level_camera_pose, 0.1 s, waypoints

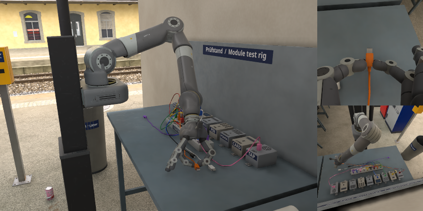R 128 504 868, 0 77 -64, -99 -8 -9, 10, tips 0 -19 156, 30 98 176, 0 14 160, -30 103 173. Base. Camera 554, -1 28 96, 100 3 0
R532626467500577436401492491010t500500500i500500500m500500500r500500500 B500500500

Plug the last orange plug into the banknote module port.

R532607475498585448401490488000t500511494i500499500m500481489r500495502 B501500500
